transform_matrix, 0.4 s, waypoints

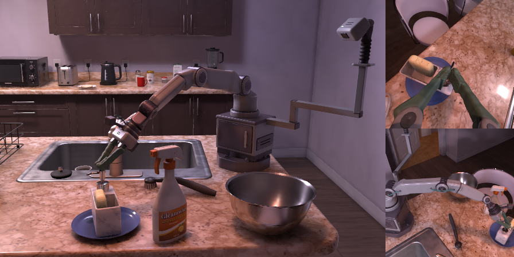R 721 -29 178, 68 -22 -70, -32 -95 -1, 0. Camera 1377 889 574, -74 -63 -25, -65 76 1
matrix: 0.658 -0.318 0.683 0.721 -0.230 -0.948 -0.220 -0.029 0.717 -0.012 -0.697 0.178; gripper: 0.000

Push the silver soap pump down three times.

matrix: 0.656 -0.319 0.684 0.718 -0.233 -0.948 -0.218 -0.029 0.718 -0.016 -0.696 0.152
